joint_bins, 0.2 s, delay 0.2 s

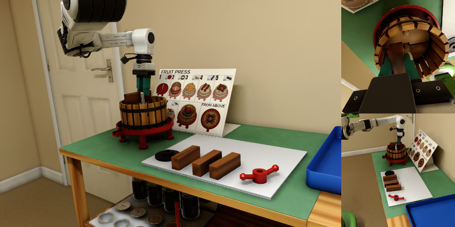R joints -69 77 82 63 -73 -99 16, 798 337 197, -14 2 -99, -17 -99 0, 29. Torso joints 461. Base. Camera -77 -497 391, 76 61 -24, 61 -79 -7

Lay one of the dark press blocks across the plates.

130 120 129 122 134 135 131 0 129 128 128 128
